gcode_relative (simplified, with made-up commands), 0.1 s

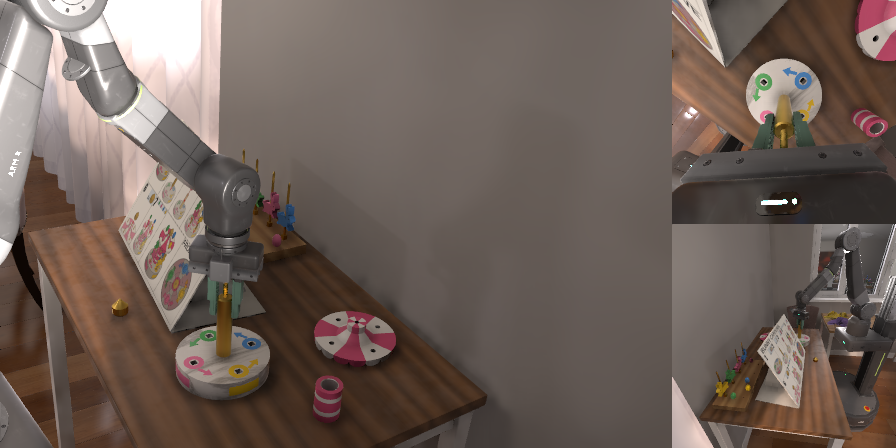R 489 -28 928, 0 0 -100, 66 -75 0, 25. Base. Camera -57 -792 1570, 64 62 -45, 73 -68 10

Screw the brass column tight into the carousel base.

G91 G1 X0.0 Y0.0 Z0.0 A0.0 B0.0 C-6.6 S0.5
